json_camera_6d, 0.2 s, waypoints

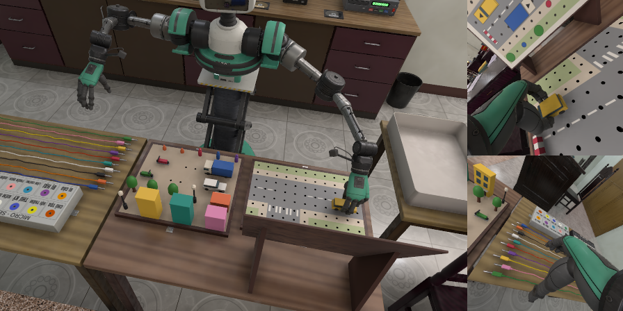R -530 -226 1218, -6 69 72, -37 66 -65, 96, tips 15 -12 123, 21 106 124, 4 106 125, -13 107 122, -28 104 102. L 408 181 1133, -5 68 73, 18 -71 68, 30, tips 15 -24 124, 23 -69 125, 6 -69 126, -10 -43 56, -22 -42 51. Base. Camera 1790, 5 -68 -73
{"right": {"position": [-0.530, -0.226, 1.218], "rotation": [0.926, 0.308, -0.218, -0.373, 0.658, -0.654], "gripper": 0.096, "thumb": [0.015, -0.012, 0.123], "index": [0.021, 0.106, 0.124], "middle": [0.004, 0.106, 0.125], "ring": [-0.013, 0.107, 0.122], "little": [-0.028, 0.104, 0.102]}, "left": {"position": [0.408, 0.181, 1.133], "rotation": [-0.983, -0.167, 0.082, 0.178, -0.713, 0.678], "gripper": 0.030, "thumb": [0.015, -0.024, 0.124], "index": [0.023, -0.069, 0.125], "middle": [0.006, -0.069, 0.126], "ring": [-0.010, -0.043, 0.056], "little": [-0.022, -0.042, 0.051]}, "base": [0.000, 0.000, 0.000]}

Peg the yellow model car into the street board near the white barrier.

{"right": {"position": [-0.531, -0.226, 1.218], "rotation": [0.926, 0.309, -0.218, -0.373, 0.658, -0.654], "gripper": 0.096, "thumb": [0.015, -0.012, 0.123], "index": [0.021, 0.106, 0.124], "middle": [0.004, 0.106, 0.125], "ring": [-0.013, 0.107, 0.122], "little": [-0.028, 0.104, 0.102]}, "left": {"position": [0.408, 0.184, 1.137], "rotation": [-0.983, -0.167, 0.082, 0.178, -0.713, 0.678], "gripper": 0.015, "thumb": [0.015, -0.040, 0.120], "index": [0.023, -0.062, 0.123], "middle": [0.006, -0.060, 0.123], "ring": [-0.010, -0.044, 0.055], "little": [-0.021, -0.041, 0.051]}, "base": [0.000, 0.000, 0.000]}
